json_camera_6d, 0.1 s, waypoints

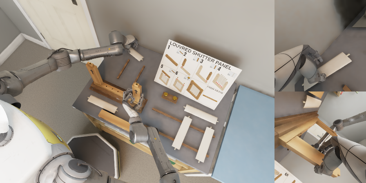R -4 9 1013, 44 -82 36, -90 -39 19, 44, tips 13 19 134, 25 79 136, 7 80 135, -11 47 60. L -35 -305 1322, 5 39 92, -70 67 -25, 42, tips 14 -22 134, 26 -80 135, 6 -80 135, -11 -43 71. Base. Camera 1100, -2 -42 -91
{"right": {"position": [-0.004, 0.009, 1.013], "rotation": [0.016, 0.413, 0.911, -0.899, -0.393, 0.194], "gripper": 0.044, "thumb": [0.013, 0.019, 0.134], "index": [0.025, 0.079, 0.136], "middle": [0.007, 0.080, 0.135], "ring": [-0.011, 0.047, 0.060]}, "left": {"position": [-0.035, -0.305, 1.322], "rotation": [0.715, 0.630, -0.303, -0.697, 0.674, -0.246], "gripper": 0.042, "thumb": [0.014, -0.022, 0.134], "index": [0.026, -0.080, 0.135], "middle": [0.006, -0.080, 0.135], "ring": [-0.011, -0.043, 0.071]}, "base": [0.000, 0.000, 0.000]}

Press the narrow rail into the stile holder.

{"right": {"position": [-0.004, 0.009, 1.013], "rotation": [0.017, 0.414, 0.910, -0.899, -0.393, 0.195], "gripper": 0.048, "thumb": [0.013, 0.016, 0.134], "index": [0.025, 0.083, 0.136], "middle": [0.007, 0.083, 0.135], "ring": [-0.011, 0.047, 0.060]}, "left": {"position": [-0.036, -0.302, 1.328], "rotation": [0.713, 0.634, -0.301, -0.700, 0.671, -0.244], "gripper": 0.042, "thumb": [0.014, -0.022, 0.134], "index": [0.026, -0.080, 0.135], "middle": [0.006, -0.080, 0.135], "ring": [-0.011, -0.043, 0.070]}, "base": [0.001, 0.001, 0.000]}
